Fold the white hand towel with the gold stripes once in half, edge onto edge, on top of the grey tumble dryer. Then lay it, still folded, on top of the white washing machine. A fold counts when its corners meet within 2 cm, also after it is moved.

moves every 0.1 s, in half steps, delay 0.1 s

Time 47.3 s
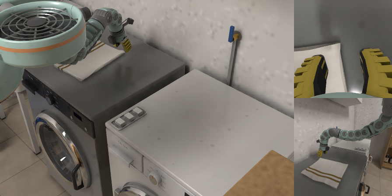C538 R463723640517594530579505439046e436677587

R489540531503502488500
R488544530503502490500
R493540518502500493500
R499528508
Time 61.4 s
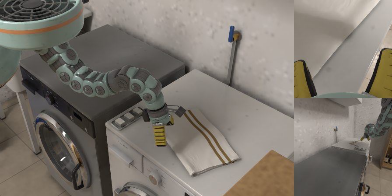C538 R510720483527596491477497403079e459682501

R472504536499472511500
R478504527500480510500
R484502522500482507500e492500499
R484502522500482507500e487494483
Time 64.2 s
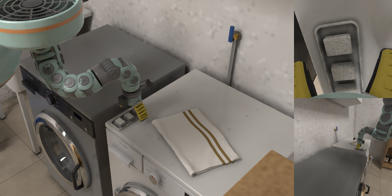C538 R481732526505600505570500429079e442683503

R499512498
hold
hold
R500500500500500500468
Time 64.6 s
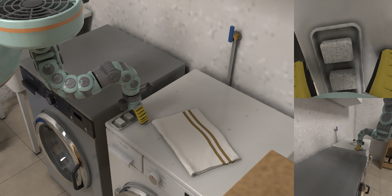C538 R481736526505600505570500429079e442685504

hold
hold
hold
hold
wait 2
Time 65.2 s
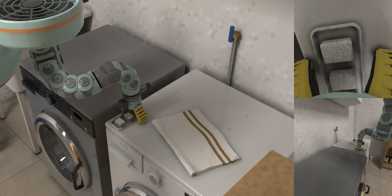C538 R482735526505600505570500429068e442685504

hold
hold
hold
hold
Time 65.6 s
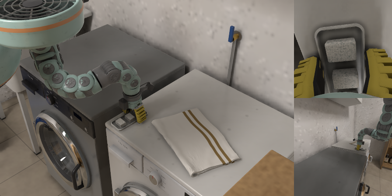C538 R482735526506600504570499429055e442684504

hold
R505506509501500502492
R512506519
R522506529
R530506535
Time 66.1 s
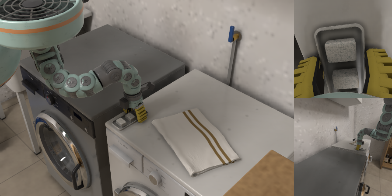C538 R483735527505600504570499428055e443684505

R537506542
R544508547
R544508547
R543508550
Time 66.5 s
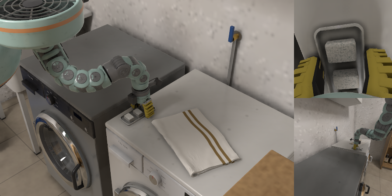C538 R491735535505600505570500428055e451684514

R544508547
R541508547500498500500
R533508540
R527508535
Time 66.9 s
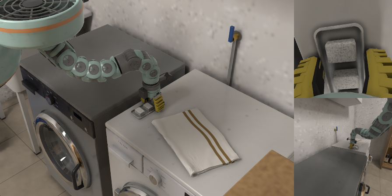C538 R501734544505600505570500428055e459682527

R519508525
R512508519499500498524
R503508510
hold
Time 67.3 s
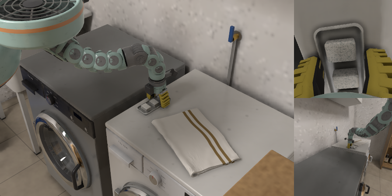C538 R506734550505600505570500429054e463679536

hold
hold
hold
R501496502
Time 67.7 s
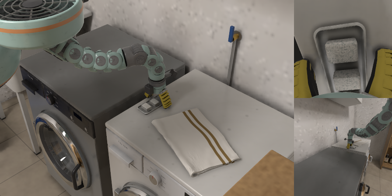C538 R505735551505600505570500429076e463680537

R500480503497500502500
R498460501495500504500
R506442495496500501500
R514436482498504497510
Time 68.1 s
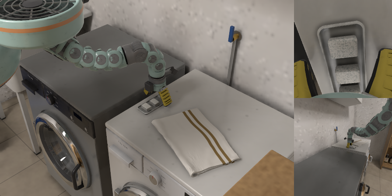C538 R505731551504600503570499428077e464678537

R526442458498510491500
R538454435500512487500
R544460423501514484500
R546460425499516483500
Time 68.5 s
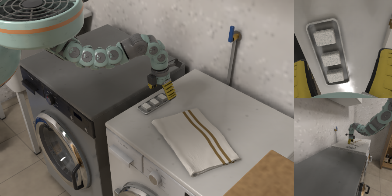C538 R509720545509600501566495425077e465671531

R546460425499516483500
R547460426499514483500
R542462427499514483500
R538466435499512486500
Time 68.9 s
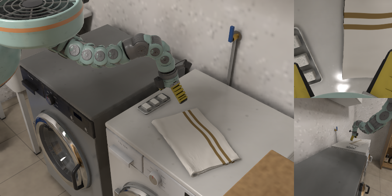C538 R520710527523597500555487418087e468666525

R533472447500510487500
R525478461500508490500
R512488476
hold
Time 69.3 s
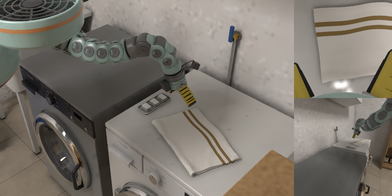C538 R527704515531595498547483414087e470661521

hold
R500502500
hold
hold
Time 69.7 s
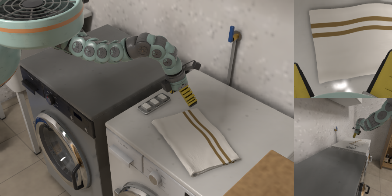C538 R527704514532595498547482413087e471660521

hold
hold
hold
hold
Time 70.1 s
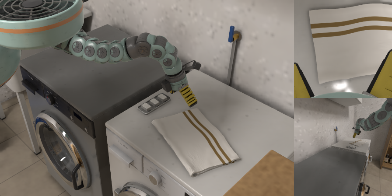C538 R528704514532595498547482413087e471660521

hold
hold
hold
hold
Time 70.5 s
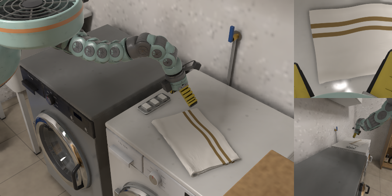C538 R528704514532595498547482413087e471660521

done
